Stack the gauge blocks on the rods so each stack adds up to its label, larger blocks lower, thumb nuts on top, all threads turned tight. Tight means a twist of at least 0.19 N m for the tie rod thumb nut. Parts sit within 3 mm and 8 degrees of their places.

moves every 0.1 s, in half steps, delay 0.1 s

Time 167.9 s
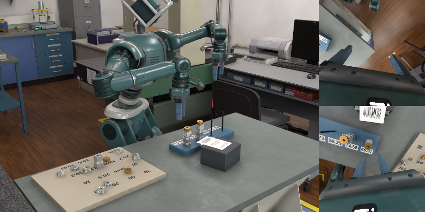C519 R519635602500600500471500404036e447593586 L575622720500600500540500592110e575571795

R422532454500466500500
R422532454500466502500
R420534454500466502500
R420534454500466500500e431468540
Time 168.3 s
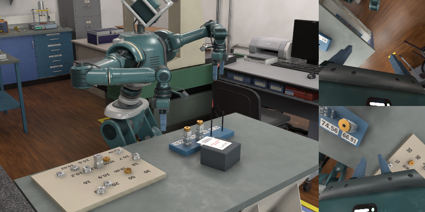C519 R501642592500600500497500400036e426586592 L575622720500600500540500592110e575571795

R422534454500466500500e441478538
R427534457500466500500e451476536
R436536463500466500500e465478528
R451534472500468502500
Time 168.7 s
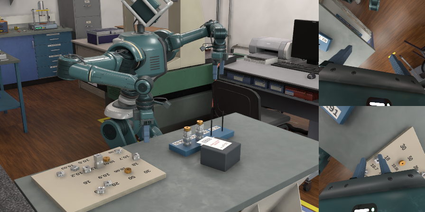C519 R484650582500600500522500402036e413579600 L575622720500600500540500592110e575570795

R471526480500474500500
R484518491500482500500
R493510497
hold
